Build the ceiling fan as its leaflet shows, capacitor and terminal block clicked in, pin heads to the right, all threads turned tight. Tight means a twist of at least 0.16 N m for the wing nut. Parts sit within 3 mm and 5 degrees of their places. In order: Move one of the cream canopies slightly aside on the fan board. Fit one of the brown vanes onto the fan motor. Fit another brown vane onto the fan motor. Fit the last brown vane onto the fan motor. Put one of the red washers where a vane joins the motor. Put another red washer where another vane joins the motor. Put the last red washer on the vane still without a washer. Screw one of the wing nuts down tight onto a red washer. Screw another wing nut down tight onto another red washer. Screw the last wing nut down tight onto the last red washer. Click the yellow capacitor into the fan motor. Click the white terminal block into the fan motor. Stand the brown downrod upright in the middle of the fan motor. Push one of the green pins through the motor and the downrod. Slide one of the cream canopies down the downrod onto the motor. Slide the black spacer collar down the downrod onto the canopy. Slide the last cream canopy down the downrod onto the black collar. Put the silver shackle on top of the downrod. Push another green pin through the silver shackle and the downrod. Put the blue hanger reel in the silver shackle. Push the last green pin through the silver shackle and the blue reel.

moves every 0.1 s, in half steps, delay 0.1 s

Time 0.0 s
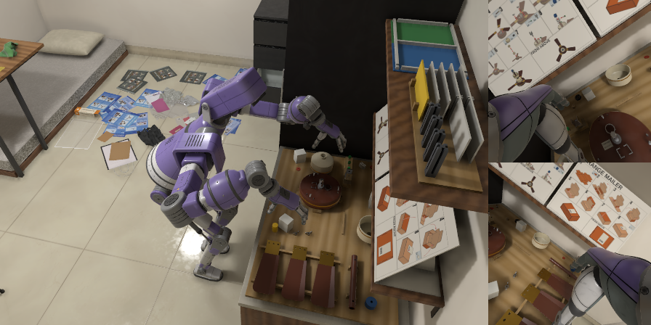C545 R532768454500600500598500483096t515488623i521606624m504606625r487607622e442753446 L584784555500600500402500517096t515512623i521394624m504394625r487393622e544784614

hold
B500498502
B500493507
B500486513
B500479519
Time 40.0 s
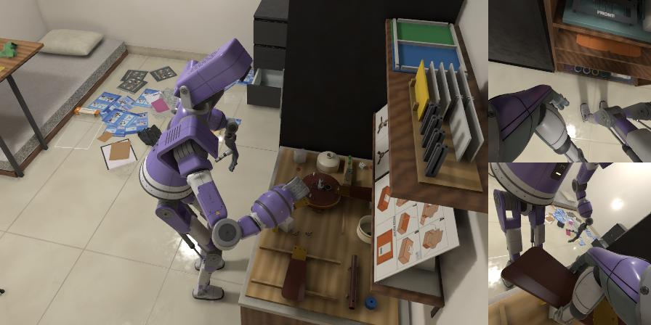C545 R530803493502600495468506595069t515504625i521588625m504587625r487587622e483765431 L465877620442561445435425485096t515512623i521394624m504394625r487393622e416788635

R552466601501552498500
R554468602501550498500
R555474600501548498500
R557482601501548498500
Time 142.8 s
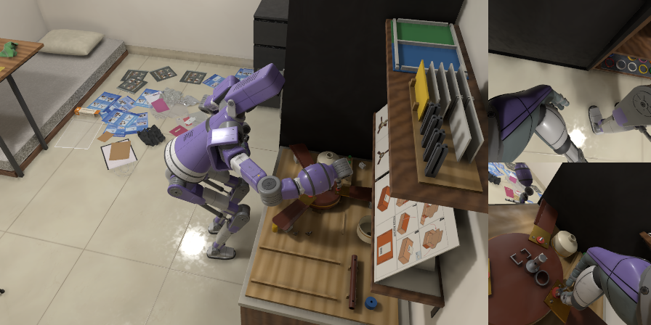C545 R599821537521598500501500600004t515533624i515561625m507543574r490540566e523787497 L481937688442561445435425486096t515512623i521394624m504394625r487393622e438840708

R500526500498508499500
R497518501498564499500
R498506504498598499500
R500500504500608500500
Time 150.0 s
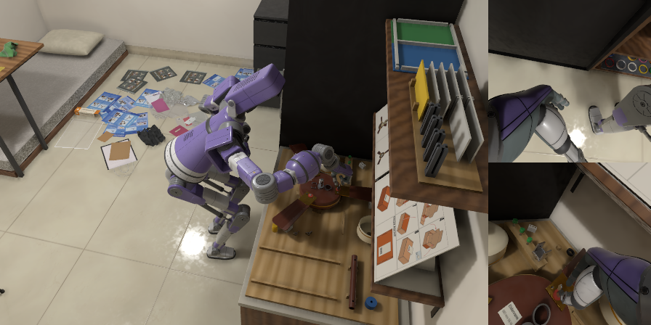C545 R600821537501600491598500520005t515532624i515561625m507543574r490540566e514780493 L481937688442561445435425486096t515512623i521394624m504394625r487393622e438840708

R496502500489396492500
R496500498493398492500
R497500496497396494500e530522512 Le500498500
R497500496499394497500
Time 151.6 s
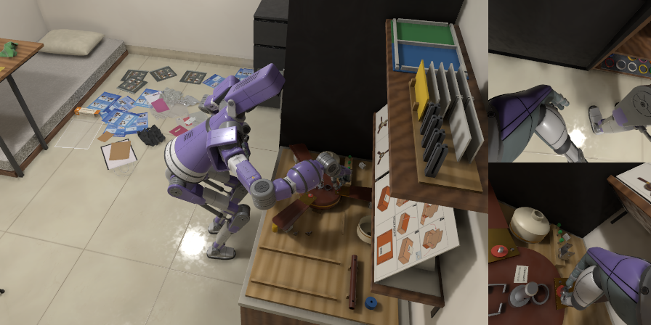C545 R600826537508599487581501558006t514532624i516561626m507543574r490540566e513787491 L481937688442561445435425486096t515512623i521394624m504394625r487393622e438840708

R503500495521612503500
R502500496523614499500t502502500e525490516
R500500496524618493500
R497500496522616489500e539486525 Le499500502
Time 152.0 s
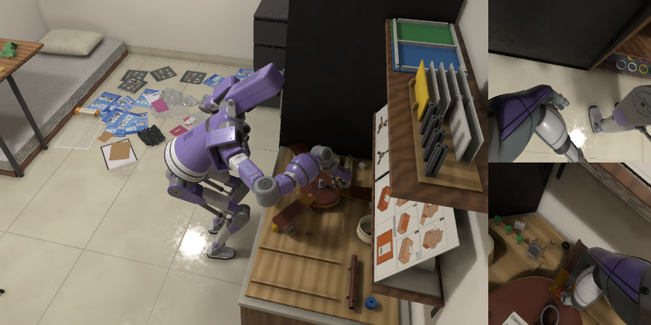C545 R600826537499600500598501480006t514532625i516561626m507543574r490540566e517784494 L481937688442561445435425486096t515512623i521394624m504394625r487393622e439839708

R496500498517616486500e549480536
R497500501512614486500t501502499
R496500503508616486500t501503499e568482560
R498502504503616490500e568466571
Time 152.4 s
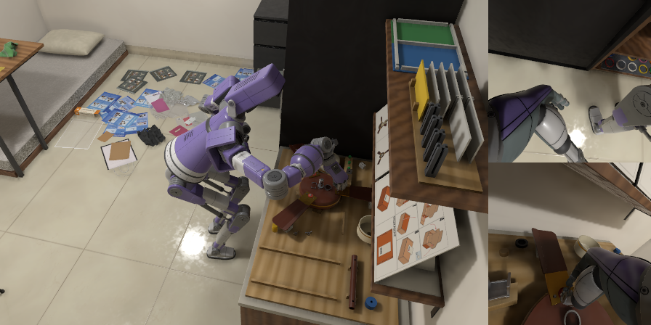C545 R600826537514599508550500413006t515531625i516561626m507543574r490540566e527782501 L481937688442561446435425486096t515512623i521394624m504394625r487393622e438840709

R498500504499582493500t502503499
R499498502499536497500e521486528
hold
Rt503503500
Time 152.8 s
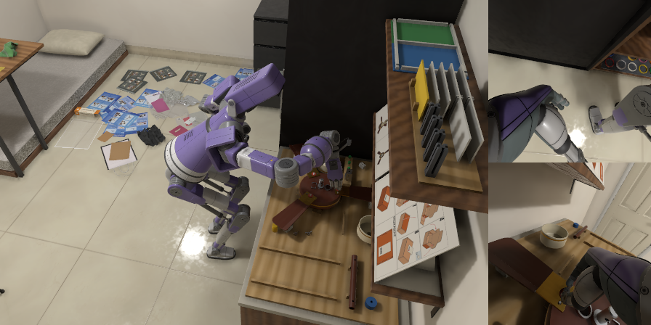C545 R599826537522597499494500400005t514532624i515561625m507543574r490540566e537777511 L481937688442561445435425486096t515512623i521394624m504394625r487393622e438840709

R500500500499498502500
R501496498498466504500
R505490496499420506500
R505484496499394511500e433498439
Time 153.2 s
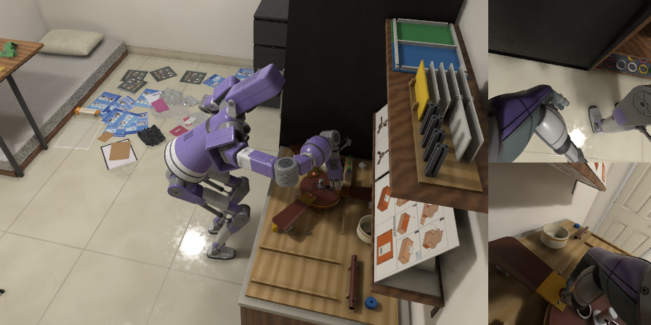C545 R600825537521598500503499400005t515533625i515561625m507543574r490540566e535777510 L481937688442560445435425486096t515512623i521394624m504394625r487393622e438840709

R504482497495386513500e430502441
R504486502490386515500t499499500e439508453
R503490504483386514500e449512463
R502494505480384512500t498498500e457516470
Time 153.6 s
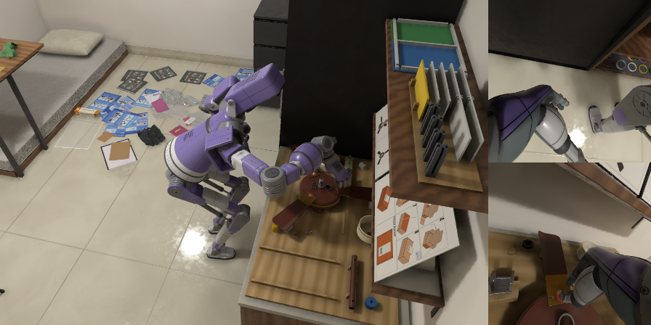C545 R600822537507599508575500434003t517534624i515561625m507543574r490540566e522777498 L481937688442561445435425486096t515512623i521394624m504394625r487393622e439840708

R502496505478386506500
R500500504477386501500
R498500504480388496500e477510488
R496500503483390493500
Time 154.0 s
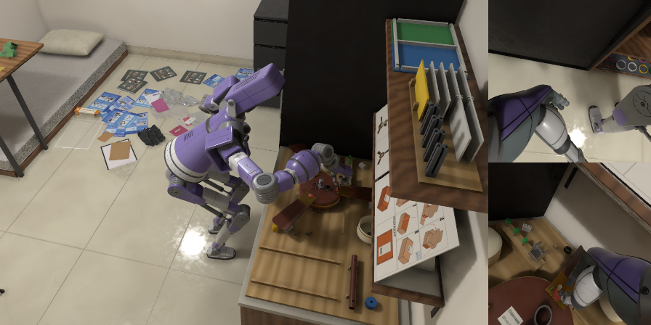C545 R600821537501600492599500512005t515533624i515561625m507543574r490540566e515781493 L481937688442561445435425486096t515512623i521394624m504394625r487393622e439839708

R497500501487394491500
R497500501490400493500
R497502496495396493500
R497500496497394496500
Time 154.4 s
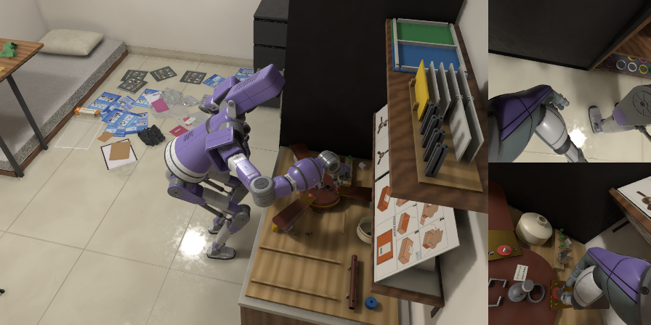C545 R600821537515598487561501579005t515532624i515561625m507543574r490540566e514783492 L481937688442561445435425486096t515512623i521394624m504394625r487393622e438840709

R500500496500390500500
R501504498501396503500
R500518500501436503500
R499530502499488502500
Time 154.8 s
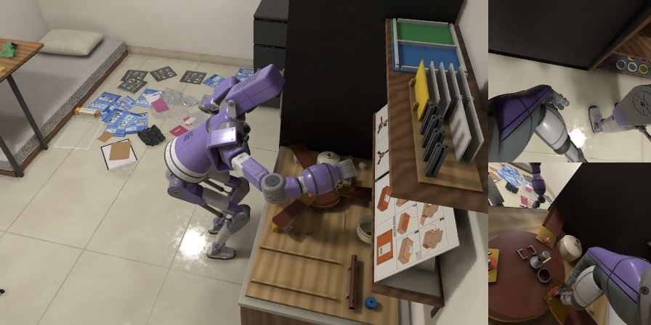C545 R600822537521598502488500599005t515532624i515561625m507543574r490540566e526786499 L481937688442561446435425486096t515512623i521394624m504394625r487393622e438840709

R499522502498548499500
R499508502497592496500
R499500502500608500500e428492456
R501500503502604501500
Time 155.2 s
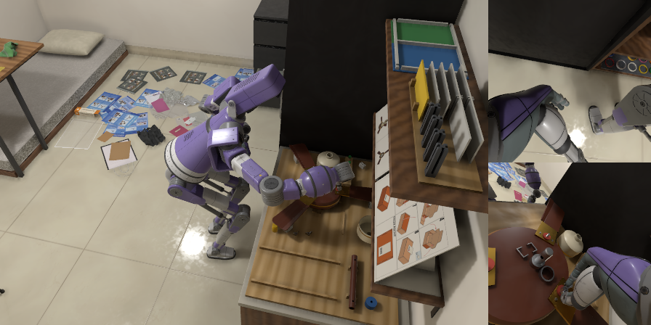C545 R600826537521598496514501599005t515532624i515562626m507543574r490540566e520788495 L481937688442561445435425486096t515512623i521394624m504394625r487393622e438840709

R504500505504602505500t501500500
R505498503508600507500
R504498500512602507500e499486502
R504498497518606505500t502501500
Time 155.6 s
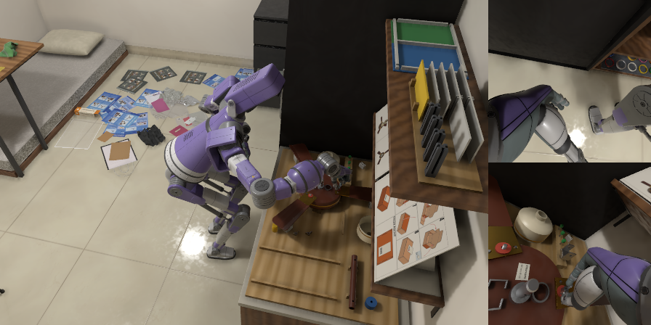C545 R600826537510599486578501562006t514532624i515562626m507543574r490540566e513786492 L481937688442561445435425486096t515512623i521394624m504394625r487393622e438840709

R504498497523612503500
R503500495525614500500e524484515
R500500496523616495500
R497500496522616489500t502502500
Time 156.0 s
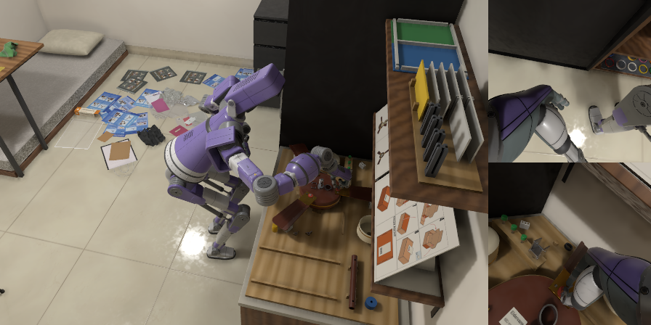C545 R600826537499600499599500487006t515531625i516561626m507543574r490540566e516783494 L481937688442561446435425486096t515512623i521394624m504394625r487393622e439839709

R496502498518616487500
R496500500515614485500e558482545
R496500503508616486500t502503499e563474555
R498500504504616489500e572480569
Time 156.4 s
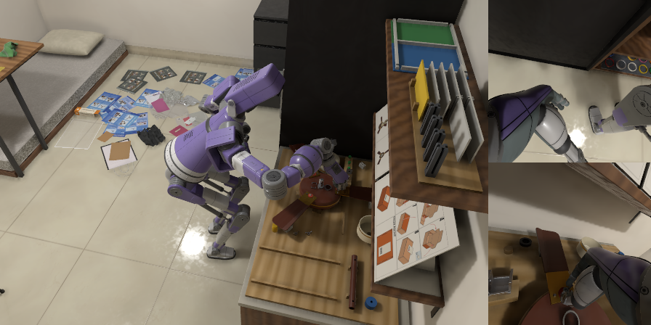C545 R600826537513599509555500416006t515531625i516561626m507543574r490540566e526780500 L481937688442561446435425486096t515512623i521394624m504394625r487393622e439840708

R500500504501594494500e559480564
R499500502499550497500
hold
hold
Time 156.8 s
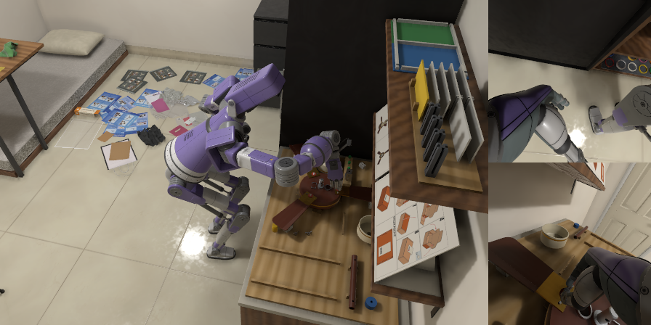C545 R600826537522598498494500400005t515532624i515561625m507543574r490540566e537776512 L481937688442561445435425486096t515512623i521394624m504394625r487393622e438840709

Rt502503500
R503498499501480503500
R504492497502436505500e458494459
R502486496500398509500t502503499e435496440
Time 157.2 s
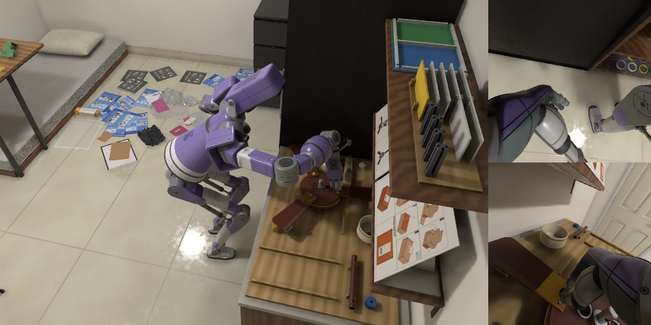C545 R600825537521598499499500400005t515532625i515561625m507543574r490540566e536776511 L481937688442561445435425486096t515512623i521394624m504394625r487393622e438840709

R502482496496386511500e429502439
R503484499490382515500t500500499e435508449
R505488503485382515500t499498500
R503494504482386513500
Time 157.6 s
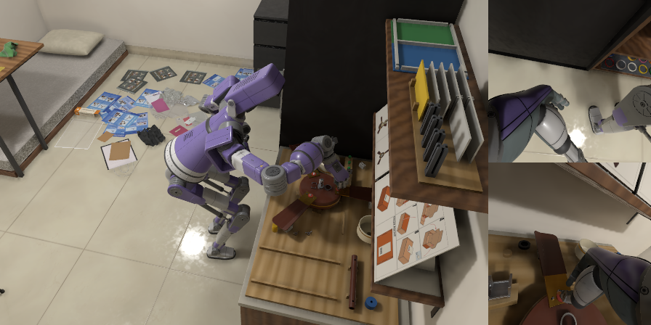C545 R600822537508599508571500429002t517535624i515561625m507543574r490540566e522776499 L481937688442561445435425486096t515512623i521394624m504394625r487393622e439840709

R502496505477384508500t499498501
R500500504478386502500
R498502504479388497500
R496500503481390494500
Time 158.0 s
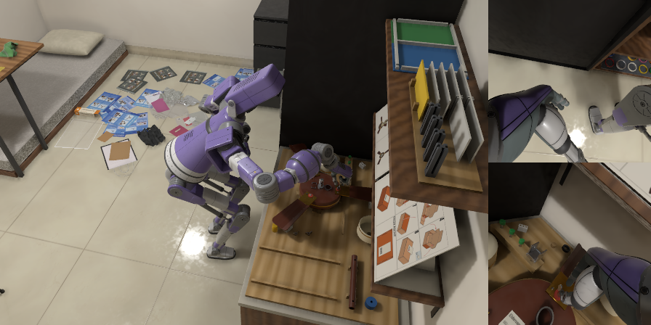C545 R600822537500600494600500507005t516532624i515561625m507543574r490540566e515781493 L481937688442561445435425486096t515512623i521394624m504394625r487393622e438840709

R496500503486396492500
R497500501491400491500
R497500496493400492500
R497500496497398494500
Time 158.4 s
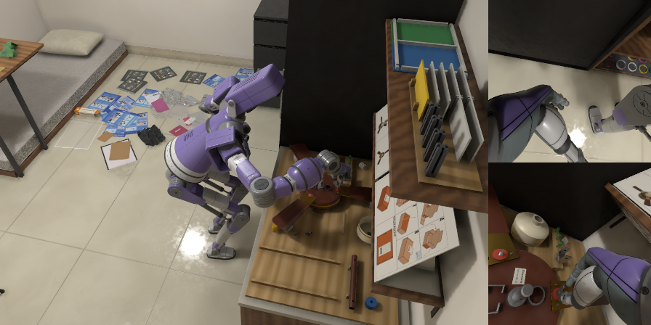C545 R600822537514598488567500575005t515532625i515561625m507543574r490540566e513784492 L481937688442561445435425486096t515512623i521394624m504394625r487393622e438840709

R499502497499396497500
R500502496501392503500
R501512498501418503500
R499528502500464500500
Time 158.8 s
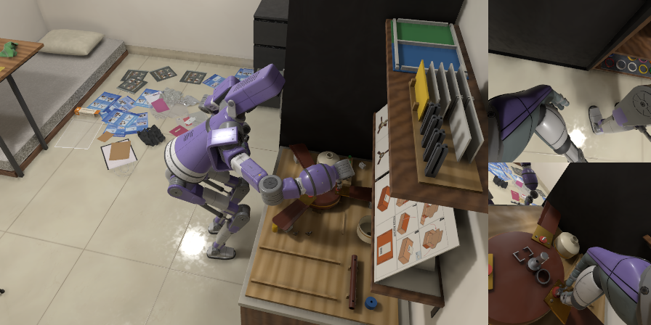C545 R599822537521598501495500600005t515532625i515561625m507543574r490540566e524787498 L481937688442561446435425486096t515512623i521394624m504394625r487393622e438840709

R497528501498526499500
R499512502498580499500
R501502503498604499500e429492455
R502498505500604500500
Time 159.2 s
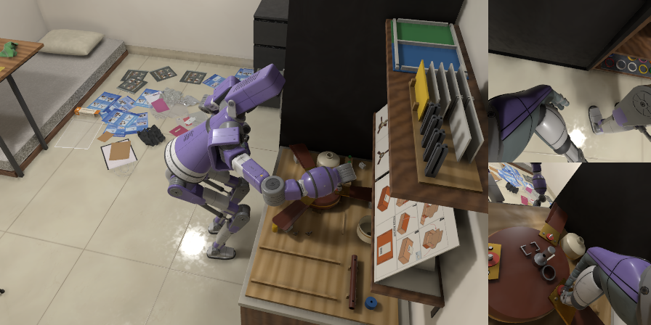C545 R600826537521598498507500600005t515532625i515561626m507543574r490540566e522789496 L481937688442561445435425486096t515512623i521394624m504394625r487393622e438840709

R503498504503600504500
R504500502508600507500
R504498500512600507500
R504498500517604507500t501502500e505482507
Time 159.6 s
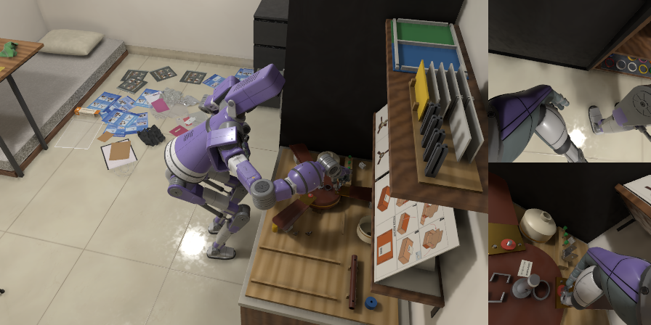C545 R600826537511598487574501567006t515531625i516561626m507543574r490540566e513787491 L481937688442561445435425486096t515512623i521394624m504394625r487393622e438840709

R504500497519608506500t501502499
R502500496522614501500
R500500496524616497500
R500500496524614493500e536492522
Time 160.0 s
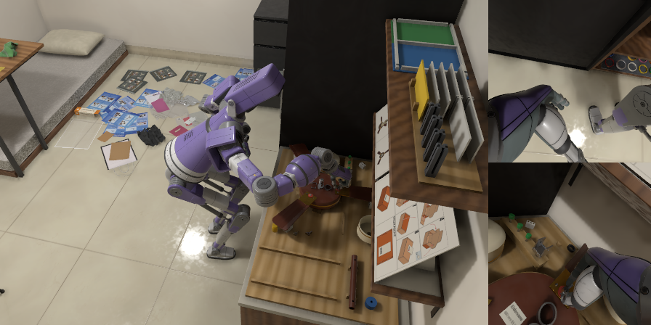C545 R600826537500600497600500494006t514532624i516561626m507543574r490540566e516784493 L481937688442561445435425486096t515512623i521394624m504394625r487393622e439840709

R497500496522618489500t501502500
R496500498515616485500e553482540
R497502501510616485500t502503500e560478549
R496500503506616489500
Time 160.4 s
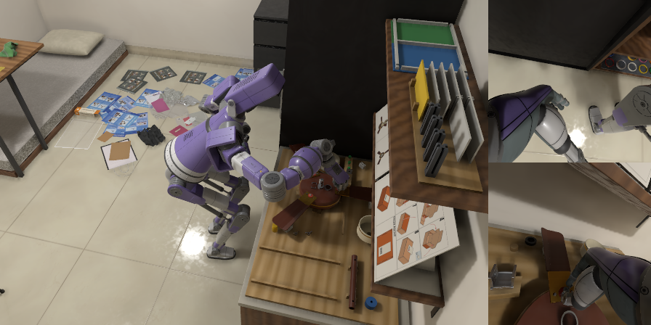C545 R600826537511599509562500421006t514531624i516561625m507543574r490540566e525782499 L481937688442561446435425486096t515512623i521394624m504394625r487393622e439840709

R497500505502608492500e567468573
R498502504500570496500
R500498500498526499500
Rt503502499
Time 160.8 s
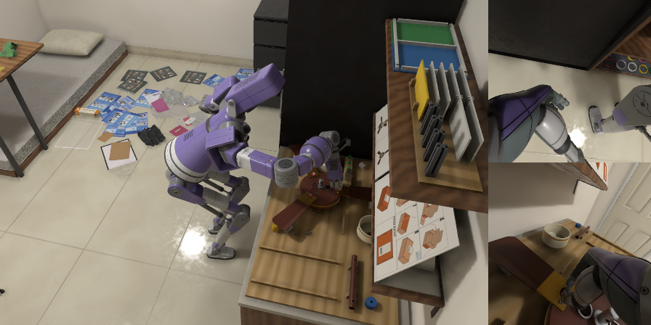C545 R600826537523597499495500400005t514532625i515561625m507543574r490540566e536777511 L481937688442560445435425486096t515512623i521394624m504394625r487393622e439840709

hold
R500500500500492500500t503503499
R502494496500452504500e469492469
R503486495500410509500
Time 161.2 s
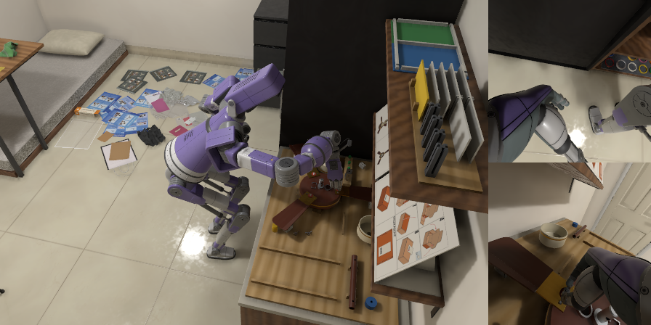C545 R600826537522598499495500400005t515532624i515561625m507543574r490540566e537777511 L481937688442561445435425486096t515512623i521394624m504394625r487393622e439839709

R502482496498388512500
R503482499493386512500e430504444
R504486500488384514500t499499501
R503492504483384514500t498498501
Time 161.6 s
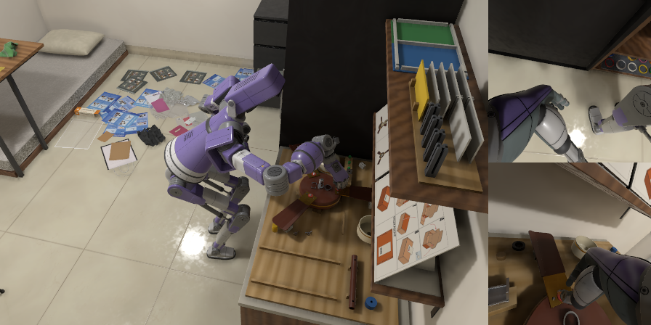C545 R600823537510599509564500423003t517535624i515561625m507543574r490540566e524777500 L481937688442561445435425486096t515512623i521394624m504394625r487393622e438840709

R503496504478384511500
R500498504477384505500e469510481
R497500505478388499500
R498500504481388494500
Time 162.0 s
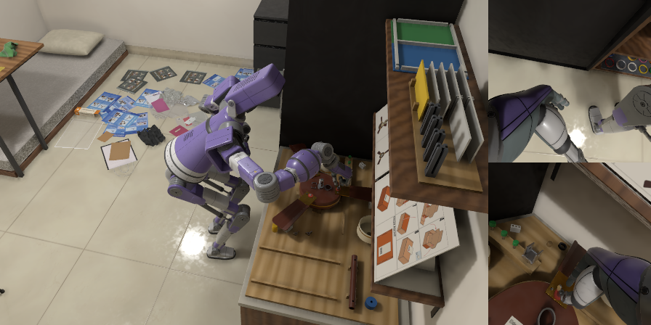C545 R600822537499600496600501498004t515533625i515561625m507543574r490540566e516780494 L481937688442561445435425486096t515512623i521394624m504394625r487393622e438840709

R497502501483392493500
R497500501489398492500
R496500498493398492500
R497500496495398493500e528524511 Le502500501
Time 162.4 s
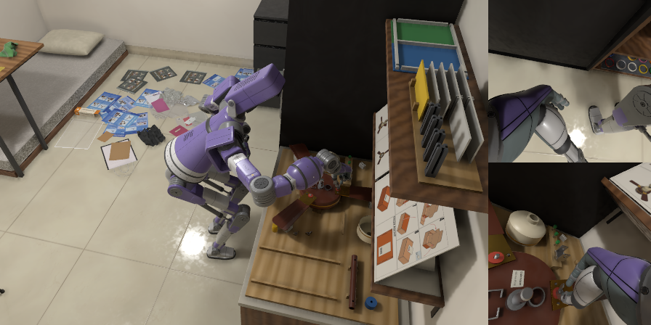C545 R599822537512598487571501570004t515533625i515561625m507543574r490540566e513783492 L481937688442561445435425486096t515512623i521394624m504394625r487393622e438840709

R497502496498394495500
R499502497500388500500
R501506498501406503500
R502522501501448503500
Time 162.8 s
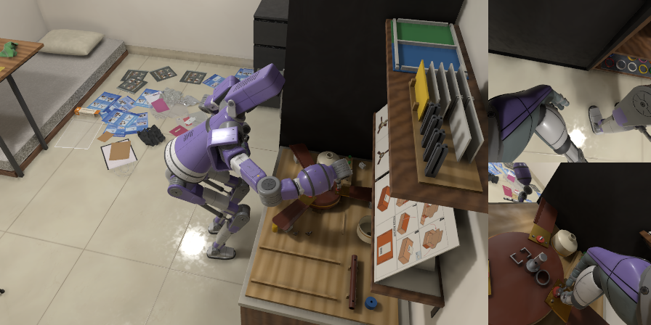C545 R599822537521598499502500600004t515533625i515561625m507543574r490540566e523787497 L481937688442561446435425486096t515512623i521394624m504394625r487393622e439839709

R500530500497508501500
R497520501496566498500e441502459
R498506504499600497500e425494450
R500498504500604500500
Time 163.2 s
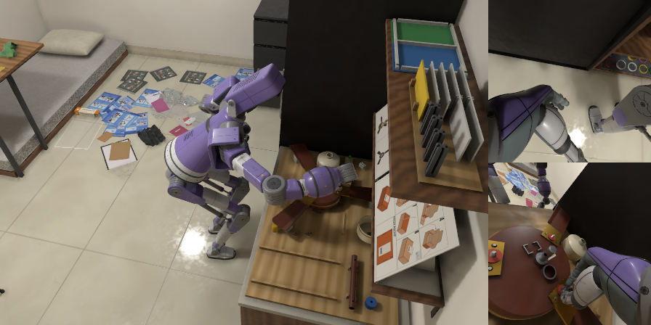C545 R600826537521598499502501600005t515533625i515561626m507543574r490540566e523789497 L481937688442561446435425486096t515512623i521394624m504394625r487393622e439839709

R503498504503600504500
R505498503506600506500
R504498500511602506500
R504498500515604506500t502501500e503486504
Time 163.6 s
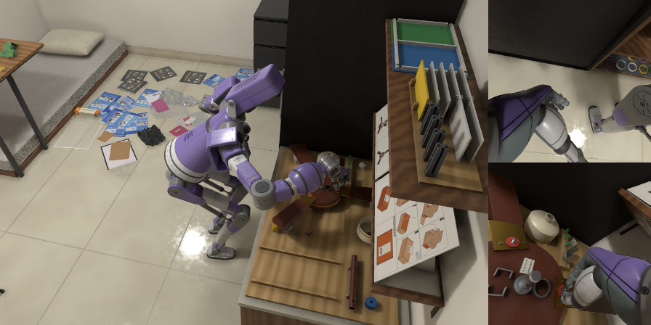C545 R599826537512598487570501572006t514532625i516561626m507543574r490540566e513787491 L481937688442561445435425486096t515512623i521394624m504394625r487393622e438840709

R504498497519608506500t502501499
R505500496521610503500
R503500495523614499500e529490518
R500500496524614493500
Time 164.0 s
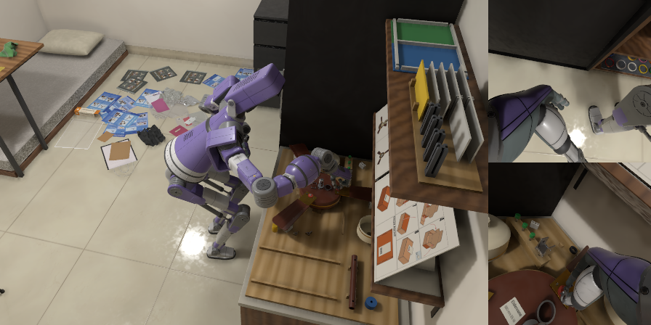C545 R600826537500600496600500500006t515532624i516561626m507543574r490540566e516785493 L481937688442561446435425486096t515512623i521394624m504394625r487393622e439839709

R497500496522614489500
R496500498517614486500e547486535
R496500500512614486500t501502500e557478547
R496500503507614488500e566476559
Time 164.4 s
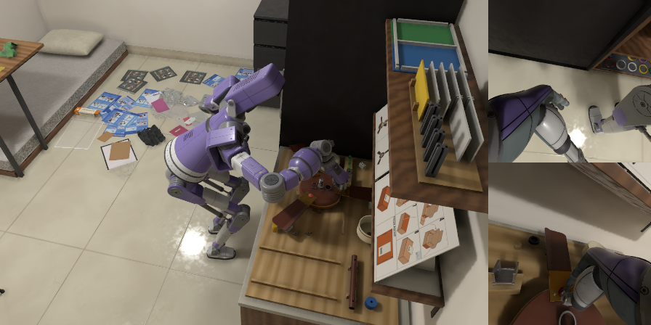C545 R600826537510599509566500425006t515531624i516561625m507543574r490540566e524783498 L481937688442561446435425486096t515512623i521394624m504394625r487393622e439839709

R497502505503612490500t502503500e567464570
R498500504499580493500e545460556
R499500502499536497500
R500500500
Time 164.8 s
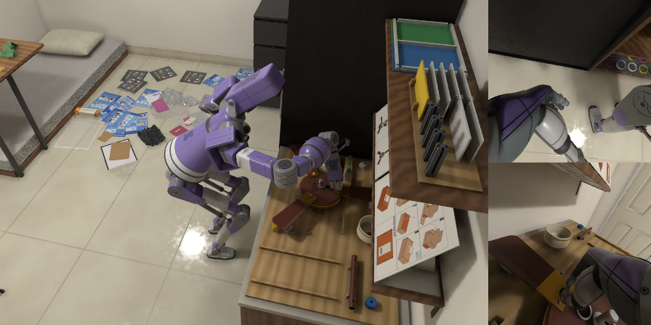C545 R599826537522597499497500400005t515532624i515561626m507543574r490540566e536776511 L481937688442561445435425486096t515512623i521394624m504394625r487393622e439839709

hold
R501500498499498502500
R501496498500466504500
R504488497501420507500
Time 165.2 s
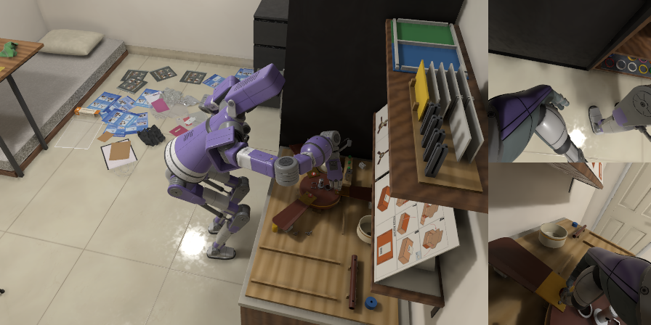C545 R599826537522598498494500400006t515532625i515561626m507543574r490540566e537776512 L481937688442561445435425486096t515512623i521394624m504394625r487393622e439839709

R505482496499392511500e431502435
R504482497495384513500e431504442
R504486502488386514500t499499500e439508453
R503490504483384514500e452524463
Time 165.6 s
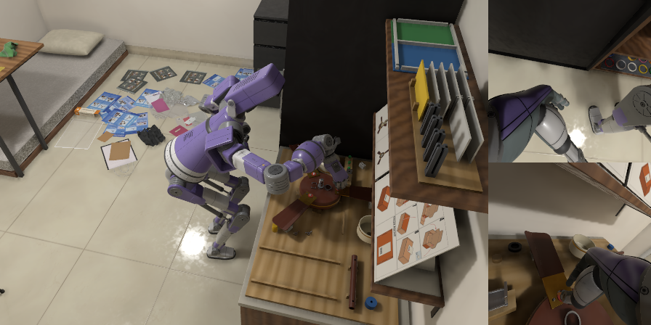C545 R600823537511599509559501420003t516534624i515561625m507543574r490540566e525776500 L481937688442561445435425486096t515512623i521394624m504394625r487393622e439839709

R503494504481384510500
R503498504478384506500
R500500504477386501500
R498500504479390497500
